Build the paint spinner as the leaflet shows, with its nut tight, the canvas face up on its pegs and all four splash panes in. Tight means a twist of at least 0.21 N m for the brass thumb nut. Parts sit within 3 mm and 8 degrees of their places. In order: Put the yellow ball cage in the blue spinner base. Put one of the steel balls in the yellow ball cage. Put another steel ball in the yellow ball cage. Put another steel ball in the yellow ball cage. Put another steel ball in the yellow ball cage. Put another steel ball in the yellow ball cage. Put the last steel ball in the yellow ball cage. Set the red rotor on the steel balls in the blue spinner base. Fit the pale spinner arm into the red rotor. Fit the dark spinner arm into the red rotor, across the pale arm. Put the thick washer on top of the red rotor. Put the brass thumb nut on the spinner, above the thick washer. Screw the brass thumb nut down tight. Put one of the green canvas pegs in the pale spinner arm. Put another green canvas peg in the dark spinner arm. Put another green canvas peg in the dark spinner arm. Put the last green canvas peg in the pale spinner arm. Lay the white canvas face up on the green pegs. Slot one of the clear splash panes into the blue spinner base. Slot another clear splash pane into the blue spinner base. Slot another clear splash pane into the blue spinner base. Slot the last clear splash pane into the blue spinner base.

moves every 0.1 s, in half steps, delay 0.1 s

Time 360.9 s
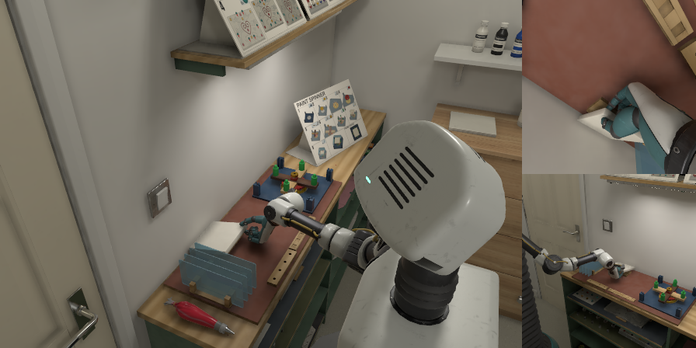C533 R486728523409524534523597492003t515535623i516561624m507544566r490540559l479540553e567680439

Rt502514495i502485495m500501498r499501498
Rm500501498
hold
Rr500502499
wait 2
R499492496
R501486494
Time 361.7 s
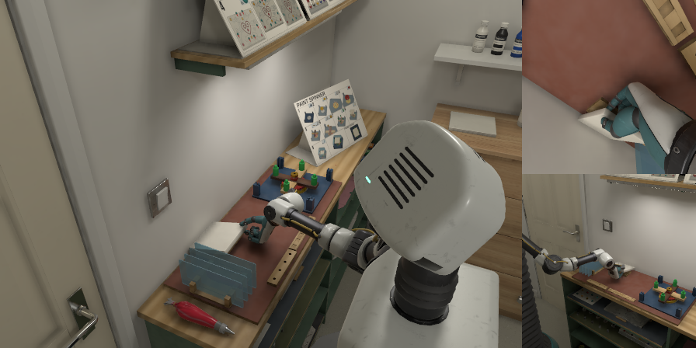C533 R486728523409524534523597492003t515535623i516561624m507545563r490543556l478541551e567680439

R503480495
R506476495501500504500
R509476493501500514500
R511480491502500522500
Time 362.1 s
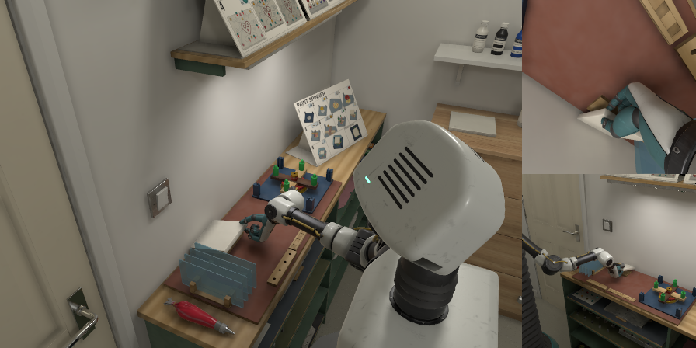C533 R486725522409523535522597492003t515535623i516560624m507545563r490543556l478541551e570679440

R511486491503500526500
R511494491505500526500
R509498493505500522500
R506496495502498516500t505516495
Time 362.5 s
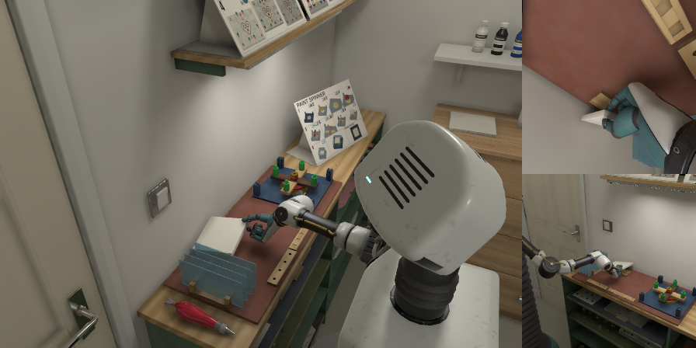C533 R488723521407507535505600494003t513534623i516560624m507545562r490543556l478541551e579678440

R502496496502498509500
R502498496501500504500t507516495
hold
hold
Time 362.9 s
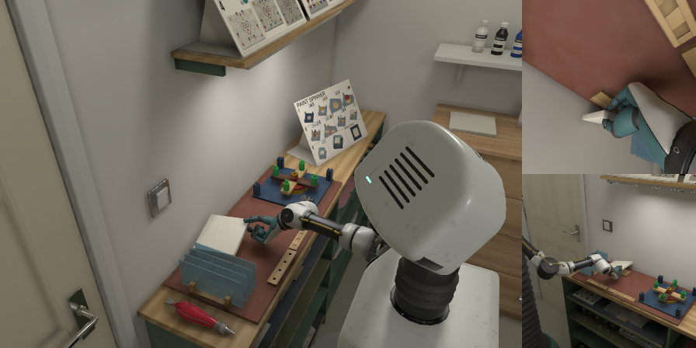C533 R489723521406499535498600495003t512534623i516560624m507545562r490543556l478541551e581677440

hold
hold
R498494497
hold
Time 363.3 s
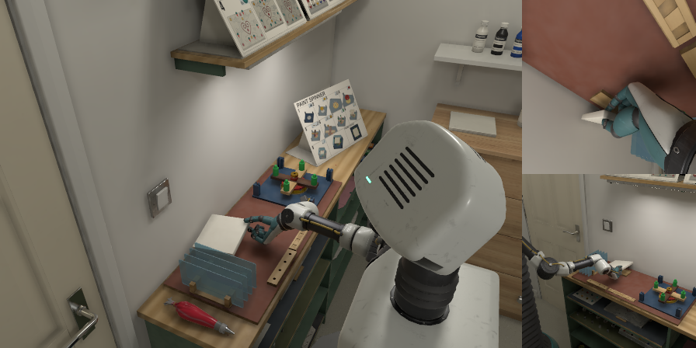C533 R490723521406499535498600495004t513534623i516560624m507545562r490543556l478541551e581677440

Rt507517494i502487495
hold
hold
hold
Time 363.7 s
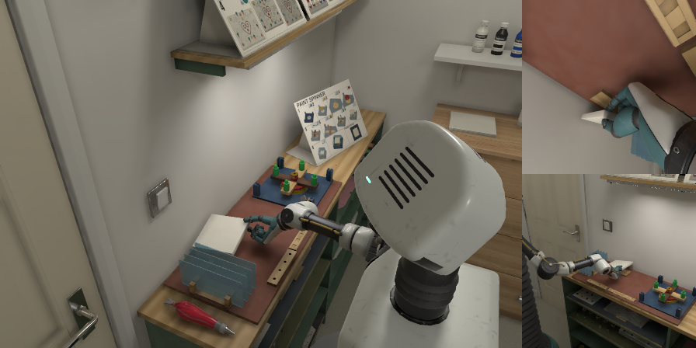C533 R489722521406499535498600495004t513534623i516560624m507545562r490543556l478541551e581677440

hold
Rt508517494
hold
hold
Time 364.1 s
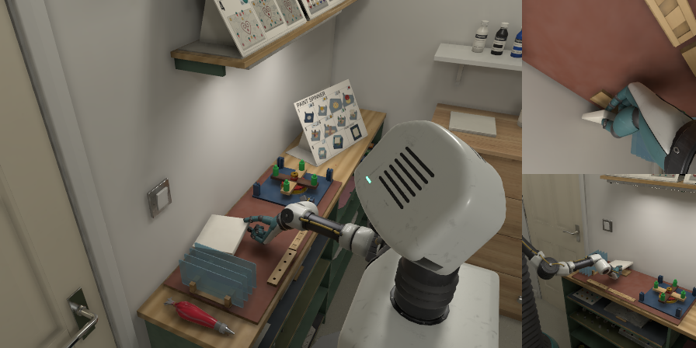C533 R489723521406499535498600495004t514534623i516560624m507545562r490543556l478541551e581677440

hold
hold
hold
hold
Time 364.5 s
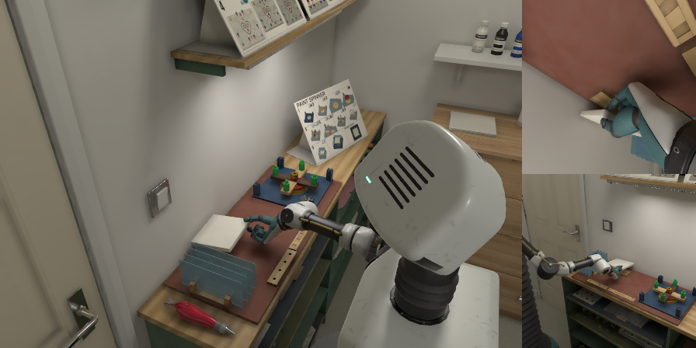C533 R489723521406499535498600495004t516534624i516560624m507545562r490543556l478541551e581678440

hold
hold
hold
hold
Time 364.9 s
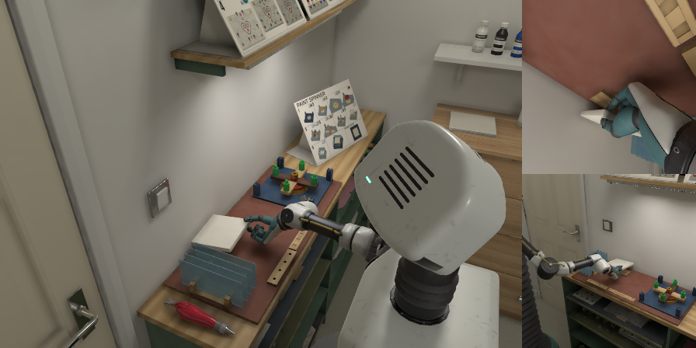C533 R489723521406499535498600495004t516534624i516560624m507545562r490543556l478541551e581678440

hold
hold
R509482498i502488496
R518468501
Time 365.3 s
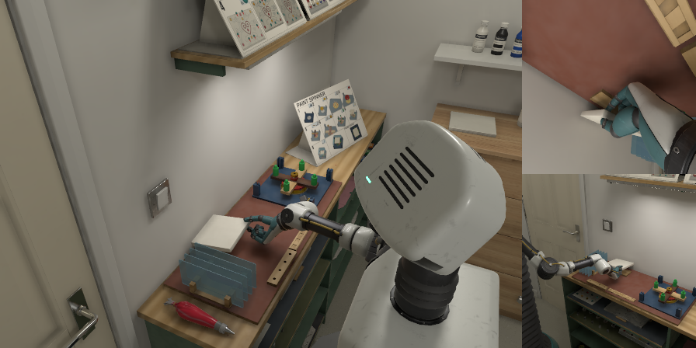C533 R489723521406499535498600495004t516534624i516560624m507545562r490543556l478541551e581678440

R532454505
R542446505
R549436507
R549432507
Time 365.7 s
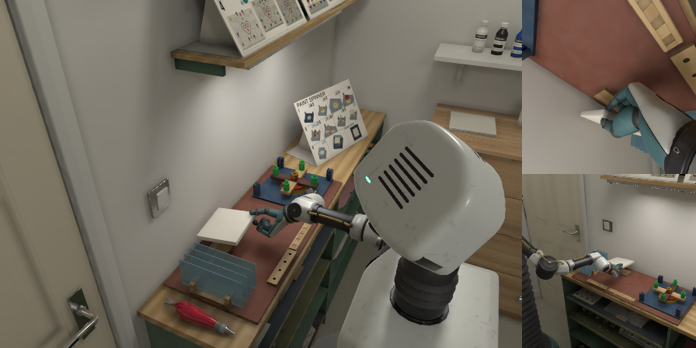C533 R495715522406499535498600495004t516534624i516560624m507545562r490543556l478541551e590670443

R541440506
R528456503
R514472499
hold
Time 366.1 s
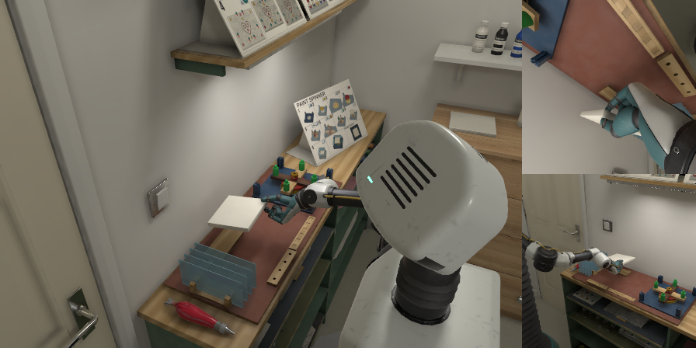C533 R504703524406499535497600495004t516534624i516560624m507545562r490543556l478541551e601650450

hold
hold
hold
B500497499
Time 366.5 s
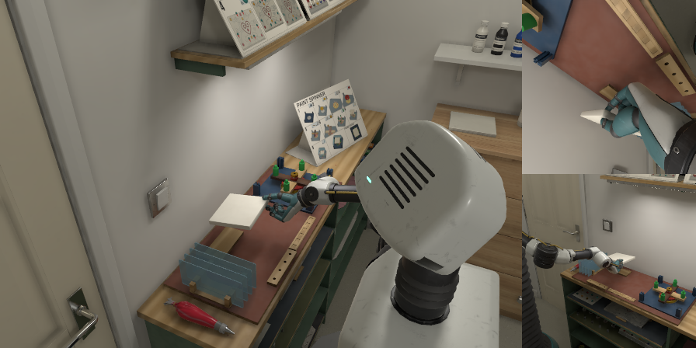C533 R505702524406499535497600495004t516534624i516560624m507545562r490543556l478541551e601647451

B501492497
B502486494
B503480491
B503474489
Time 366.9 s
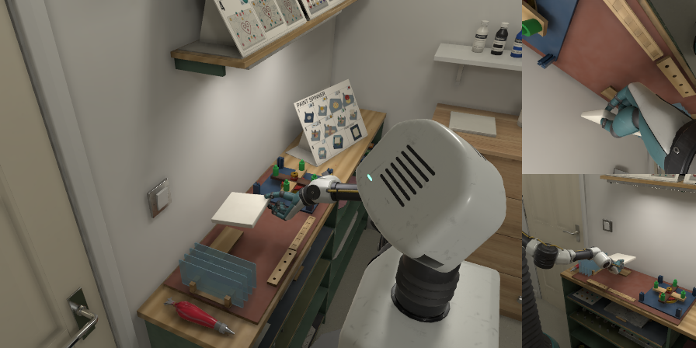C533 R507702527407499536498600496004t516534624i516560624m507545562r490543556l478541551e603647454

B504468487
B504464486
B505460484
B505456482
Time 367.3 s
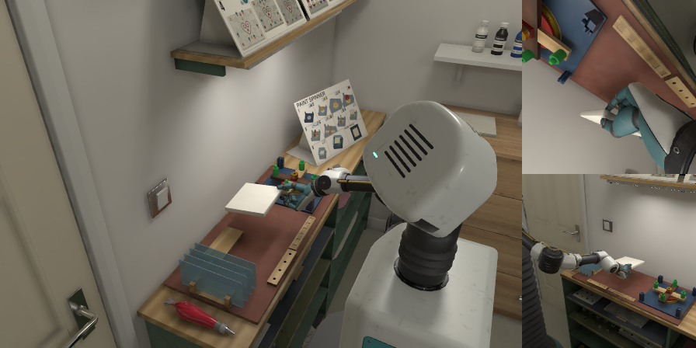C533 R519703541408499539497600495004t516534624i516560624m507545562r490543556l478541551e611648464

Rt506518493i501488496 B505454481
B505451480
B506450479
B506449479
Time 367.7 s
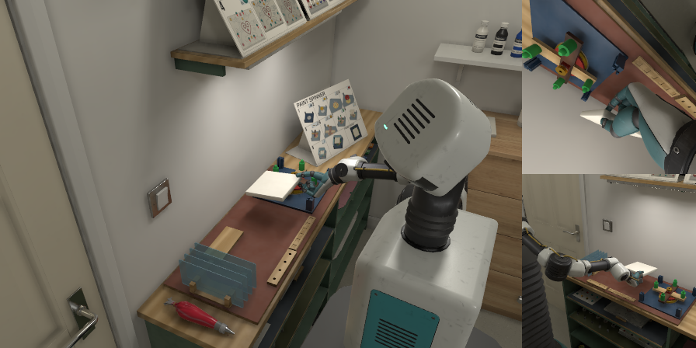C533 R537702561410499544497600496004t516534623i516560624m507545562r490543556l478541551e625647479

B506448479
B506449479
B506450480
B505452481
